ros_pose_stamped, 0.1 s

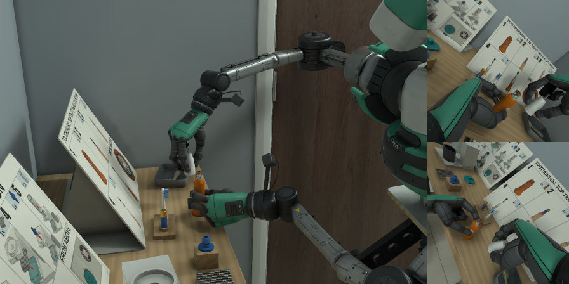R 527 -269 101, -2 -2 -100, 78 63 -3, 19, tips 14 30 124, 23 62 125, 7 65 125, -10 43 56, -22 42 51. L 506 -190 53, 50 -84 -21, -86 -52 0, 20, tips 17 -26 124, 25 -61 126, 8 -62 125, -10 -43 56, -22 -42 51. Base. Camera 536 848 562, -6 -94 -34, -100 6 -1
right_pose: {position: {x: 0.5274, y: -0.2686, z: 0.1014}, orientation: {x: -0.432, y: -0.902, z: 0.013, w: 0.004}}
right_gripper: {position: 0.0188}
right_thumb: {thumb_x: 0.0143, thumb_y: 0.0298, thumb_z: 0.1241}
right_index: {index_x: 0.0234, index_y: 0.0622, index_z: 0.1251}
right_middle: {middle_x: 0.0066, middle_y: 0.0649, middle_z: 0.1251}
right_ring: {ring_x: -0.0101, ring_y: 0.0434, ring_z: 0.0556}
right_little: {little_x: -0.0219, little_y: 0.0416, little_z: 0.0511}
left_pose: {position: {x: 0.5060, y: -0.1898, z: 0.0531}, orientation: {x: 0.678, y: -0.382, z: 0.546, w: 0.311}}
left_gripper: {position: 0.0200}
left_thumb: {thumb_x: 0.0170, thumb_y: -0.0264, thumb_z: 0.1243}
left_index: {index_x: 0.0251, index_y: -0.0611, index_z: 0.1257}
left_middle: {middle_x: 0.0079, middle_y: -0.0616, middle_z: 0.1253}
left_ring: {ring_x: -0.0105, ring_y: -0.0430, ring_z: 0.0557}
left_little: {little_x: -0.0222, little_y: -0.0421, little_z: 0.0507}
base: {forward: 0.0000, left: 0.0000, turn_left: 0.000}

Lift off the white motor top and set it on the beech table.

right_pose: {position: {x: 0.5279, y: -0.2701, z: 0.0810}, orientation: {x: -0.589, y: -0.808, z: 0.009, w: -0.003}}
right_gripper: {position: 0.0039}
right_thumb: {thumb_x: 0.0153, thumb_y: 0.0496, thumb_z: 0.1181}
right_index: {index_x: 0.0218, index_y: 0.0525, index_z: 0.1220}
right_middle: {middle_x: 0.0062, middle_y: 0.0542, middle_z: 0.1205}
right_ring: {ring_x: -0.0103, ring_y: 0.0437, ring_z: 0.0554}
right_little: {little_x: -0.0214, little_y: 0.0411, little_z: 0.0517}
left_pose: {position: {x: 0.5064, y: -0.1899, z: 0.0526}, orientation: {x: 0.678, y: -0.381, z: 0.546, w: 0.311}}
left_gripper: {position: 0.0054}
left_thumb: {thumb_x: 0.0214, thumb_y: -0.0675, thumb_z: 0.1052}
left_index: {index_x: 0.0193, index_y: -0.0357, index_z: 0.1136}
left_middle: {middle_x: 0.0055, middle_y: -0.0460, middle_z: 0.1179}
left_ring: {ring_x: -0.0107, ring_y: -0.0433, ring_z: 0.0556}
left_little: {little_x: -0.0218, little_y: -0.0421, little_z: 0.0506}
base: {forward: -0.0001, left: -0.0001, turn_left: 0.000}
